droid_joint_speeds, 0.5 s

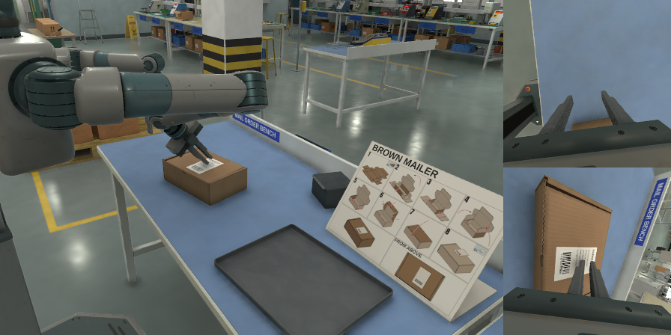R joints 87 18 -115 123 -146 84 24, 583 -20 110, 64 5 -77, 77 5 64, 12. L joints 75 51 -80 109 81 -91 -32, 570 288 141, 0 0 -100, 100 2 0, 70. Torso joints 753. Base. Camera -145 -1063 684, 61 67 -43, 74 -67 1

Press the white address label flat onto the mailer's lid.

[0.02, 0.00, 0.01, -0.01, 0.02, -0.01, -0.01, 0.90, 0.00, 0.00, 0.00, 0.00, 0.00, 0.00, 0.00, 0.46, 0.000, 0.000, 0.000, 0.000]
